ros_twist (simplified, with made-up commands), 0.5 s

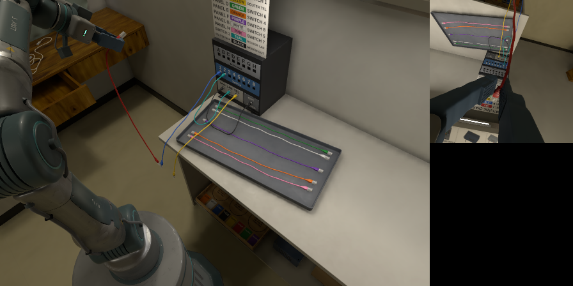R 342 284 1294, 68 0 -73, 3 100 4, 10. Base. Camera 61 -424 1681, 40 50 -77, 70 -71 -9

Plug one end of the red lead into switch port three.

twist: {linear: {x: -0.009, y: 0.027, z: -0.010}, angular: {x: -0.05, y: 0.01, z: 0.04}}
gripper: {position: 0.000}
cmd_vel: {linear: {x: 0.000, y: 0.000}, angular: {z: 0.000}}
